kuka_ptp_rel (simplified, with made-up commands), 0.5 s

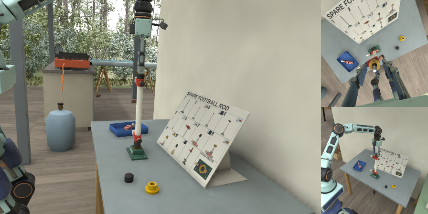R joints -20 51 -63 76 45 79 -27, 591 -141 374, 0 0 -100, -25 -97 0, 56. Torso joints 409. Base. Camera 312 -1081 453, 36 90 -23, 93 -35 7

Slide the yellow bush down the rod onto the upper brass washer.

PTP_REL {A1 5.49, A2 -2.46, A3 -0.67, A4 -8.80, A5 -2.58, A6 8.14, A7 0.43}
SET_torso({t1 -0.8})
